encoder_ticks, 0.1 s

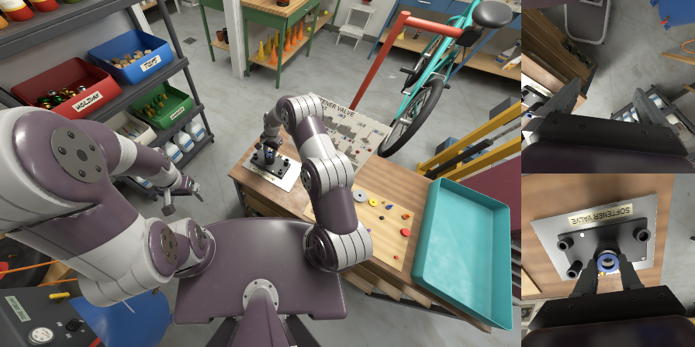R joints -15 58 8 76 0 38 49, 531 -66 120, -1 0 -100, 56 83 0, 39. L joints 19 -13 24 142 0 28 -19, 236 248 280, 0 0 -100, 0 100 0, 94. Torso joints 850. Base. Camera 7 -1 858, 48 -1 -88, -3 -100 0
1882,2713,2139,2914,2052,2476,2600,39,2261,1899,2317,3661,2049,2364,1833,94,850,0,0,2048

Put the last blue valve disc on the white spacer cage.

1883,2720,2142,2911,2052,2468,2599,35,2261,1899,2317,3661,2049,2363,1833,94,850,0,0,2048
